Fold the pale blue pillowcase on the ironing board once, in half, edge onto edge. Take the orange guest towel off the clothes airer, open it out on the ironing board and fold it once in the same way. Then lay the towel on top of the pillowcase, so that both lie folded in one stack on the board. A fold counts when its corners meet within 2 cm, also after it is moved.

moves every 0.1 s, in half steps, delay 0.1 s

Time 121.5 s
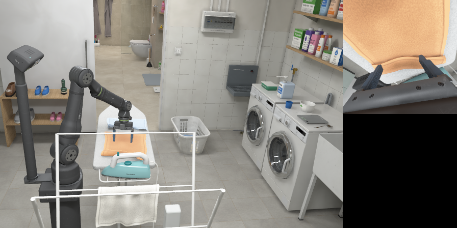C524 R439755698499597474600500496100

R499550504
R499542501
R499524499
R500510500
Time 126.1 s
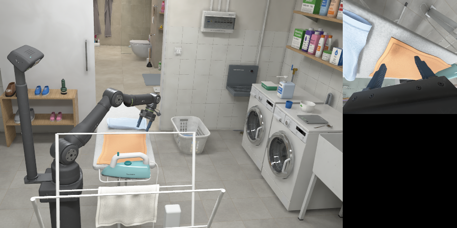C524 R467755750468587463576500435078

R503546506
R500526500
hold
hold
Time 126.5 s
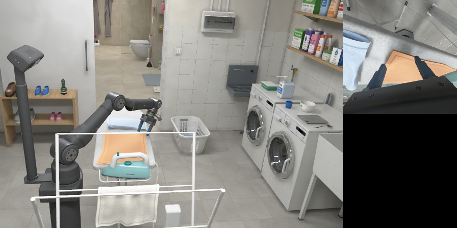C524 R467761751467587463575500434078

hold
R500500500
R500502500
hold
R500504500
R500504500
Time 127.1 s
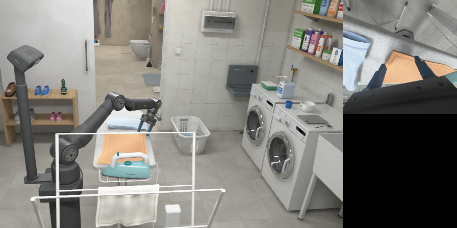C524 R467762751467587463575500434078

R500504500
R500504500
hold
R500504500
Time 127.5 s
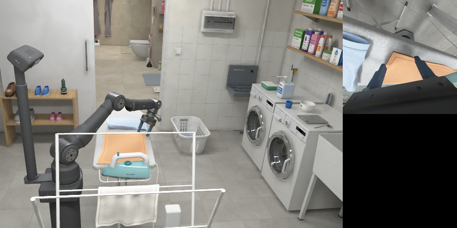C524 R467763751467587463575500434078

hold
R500504500
R500504500
hold
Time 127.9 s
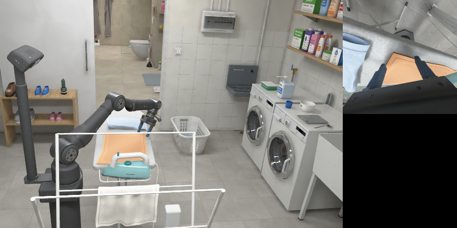C524 R467763751467587463575500434078

R500504500
hold
hold
hold
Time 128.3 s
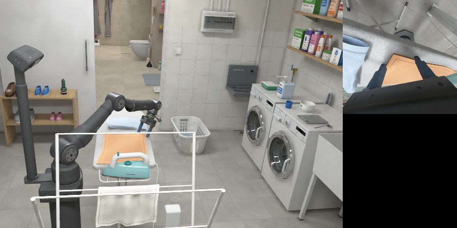C524 R467764751467587463575500434078

R500500500500500500460
R500500500500500500460
R500500500500500500460
hold
R500500500500500500460
R500500500500500500490
R500500500500500500490
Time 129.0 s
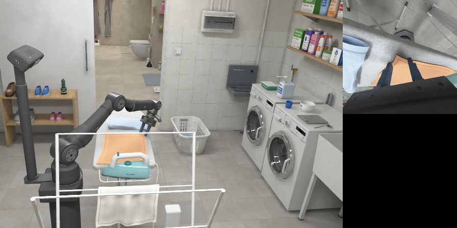C524 R467764751467587463575500434038

R500500500500500500490
R500500500500500500490
R500500500500500500490
R500500500500500500490
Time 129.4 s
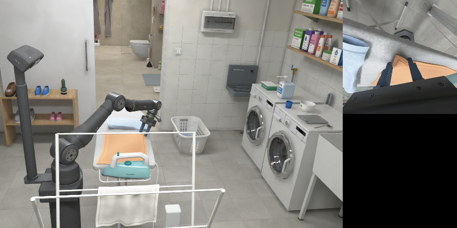C524 R467764751467587463575500434027

R500500500500500500490
R500500500500500500490
R500500500500500500490
R500500500500500500492
